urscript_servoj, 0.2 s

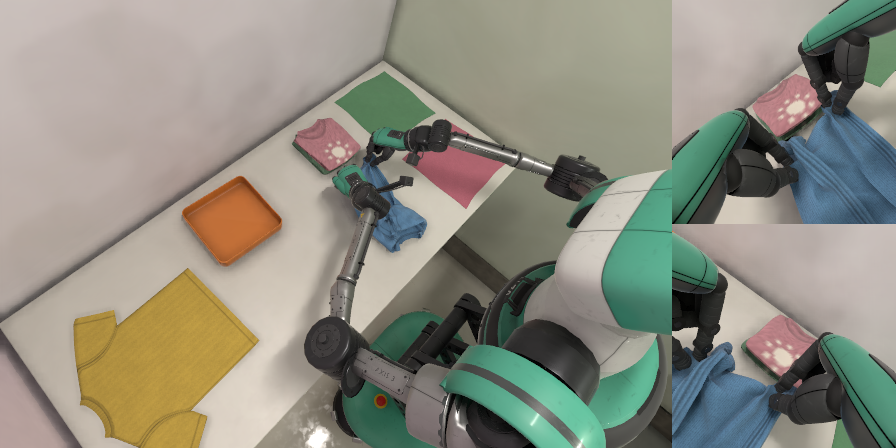R joints 31 47 -36 97 43 -43 24, 577 -210 85, 16 21 -97, 96 18 20, 0, tips 16 38 126, 16 53 126, 7 45 63, -10 43 56, -22 42 51. L joints 58 15 -75 84 21 -51 60, 549 -107 84, 11 -24 -96, -93 31 -18, 0, tips 16 -40 125, 16 -55 127, 7 -45 63, -11 -42 56, -22 -42 51. Torso joints 277. Base. Camera 235 414 992, 26 -39 -88, -71 -69 10
servoj([0.5404, 0.8167, -0.6282, 1.6856, 0.7557, -0.7578, 0.4237]) # right
rq_move(255) # right
set_thumb([0.016, 0.038, 0.126]) # right
set_index([0.016, 0.053, 0.126]) # right
set_middle([0.007, 0.045, 0.063]) # right
set_ring([-0.010, 0.043, 0.056]) # right
set_little([-0.022, 0.042, 0.051]) # right
servoj([1.0058, 0.2677, -1.3020, 1.4734, 0.3732, -0.8922, 1.0552]) # left
rq_move(255) # left
set_thumb([0.016, -0.040, 0.125]) # left
set_index([0.016, -0.055, 0.127]) # left
set_middle([0.007, -0.045, 0.063]) # left
set_ring([-0.011, -0.042, 0.056]) # left
set_little([-0.022, -0.042, 0.051]) # left
set_torso([0.277])
set_base([0.000, 0.000, 0.0000])

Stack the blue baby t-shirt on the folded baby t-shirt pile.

servoj([0.5420, 0.8223, -0.6205, 1.6955, 0.7514, -0.7375, 0.4157]) # right
set_thumb([0.019, 0.072, 0.109]) # right
set_index([0.024, 0.019, 0.108]) # right
set_ring([-0.011, 0.043, 0.056]) # right
set_little([-0.021, 0.042, 0.051]) # right
servoj([1.0037, 0.2685, -1.2966, 1.4940, 0.3164, -0.9011, 1.0802]) # left
set_thumb([0.019, -0.075, 0.109]) # left
set_index([0.023, -0.021, 0.109]) # left
set_little([-0.021, -0.041, 0.051]) # left
